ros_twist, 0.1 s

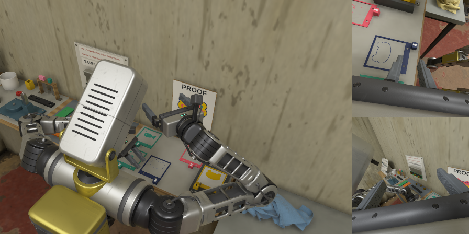R 275 -89 501, 56 83 -7, 83 -56 -3, 110. L 357 63 76, 1 -72 -70, -100 -2 0, 32. Camera -332 -408 1026, 69 32 -64, 45 -89 4

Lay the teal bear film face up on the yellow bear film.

right_twist: {linear: {x: 0.000, y: 0.000, z: 0.000}, angular: {x: 0.00, y: 0.00, z: 0.00}}
right_gripper: {position: 0.110}
left_twist: {linear: {x: -0.026, y: 0.223, z: -0.020}, angular: {x: 0.00, y: 0.00, z: 0.00}}
left_gripper: {position: 0.032}
